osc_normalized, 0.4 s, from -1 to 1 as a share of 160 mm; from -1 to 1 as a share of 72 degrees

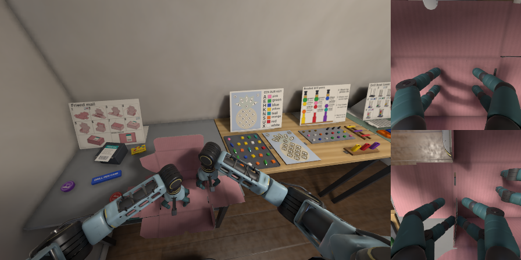R 427 -110 849, 1 0 -100, 2 100 0, 29, tips 18 -27 131, 19 18 131, -19 7 128, -19 -7 128. L 386 37 797, 0 0 -100, 3 100 0, 55, tips 19 37 131, 19 -35 130, -19 -38 131, -19 40 131. Base. Camera 134 -13 1445, 75 -11 -65, -15 -99 0

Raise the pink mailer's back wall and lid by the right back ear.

[-0.035, 0.010, -0.122, 0.001, 0.047, -0.002, 0.49, 0.000, 0.000, 0.000, 0.000, 0.000, 0.000, 0.000, 0.000, 0.000, 0.000, 0.000, 0.000, 0.000, 0.000, 0.000, 0.000, 0.000, 0.000, -0.10, 0.000, 0.000, 0.000, 0.000, 0.000, 0.000, 0.000, 0.000, 0.000, 0.000, 0.000, 0.000, 0.000, 0.000, 0.000]
